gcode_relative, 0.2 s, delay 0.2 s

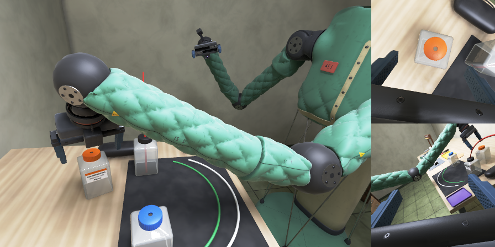R 535 -377 321, 41 91 -10, 87 -42 -24, 110. L 1035 45 145, 9 -42 -91, -98 -20 0, 110. Camera 982 494 420, -34 -83 -43, -93 36 5

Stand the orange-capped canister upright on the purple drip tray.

T1 G91 G1 X0.0 Y-0.1 Z0.0
T2 G91 G1 X2.5 Y-11.7 Z-24.0
